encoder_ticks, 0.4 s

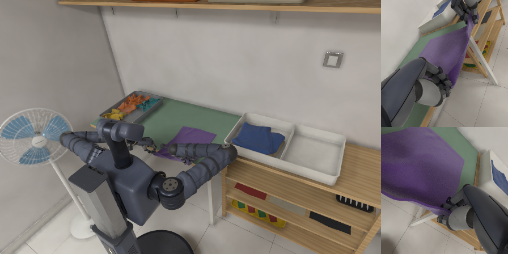R joints 90 21 -106 119 45 -83 104, 460 -3 807, 0 0 -100, 100 4 0, 0, tips 15 39 125, 22 53 126, 3 50 127, -13 47 122, -27 49 109. L joints 36 85 -56 131 67 -29 9, 426 241 812, 15 -14 -98, -73 65 -21, 0, tips 15 -43 122, 23 -55 125, 6 -50 123, -10 -43 56, -22 -42 51. Torso joints 581. Base. Camera -376 -684 1880, 64 47 -60, 53 -84 -9
3074,2281,847,3404,2564,1099,3232,0,15,39,125,22,53,126,3,50,127,-13,47,122,-27,49,109,2459,3014,1411,3536,2807,1715,2152,0,15,-43,122,23,-55,125,6,-50,123,-10,-43,56,-22,-42,51,581,0,0,2048

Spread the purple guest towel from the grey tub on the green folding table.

3075,2289,875,3362,2654,1124,3173,0,17,58,118,21,44,123,4,44,124,-13,47,122,-27,49,109,2492,2981,1430,3527,2827,1620,2162,0,16,-48,120,22,-51,123,6,-49,122,-10,-43,56,-21,-42,51,581,0,0,2048
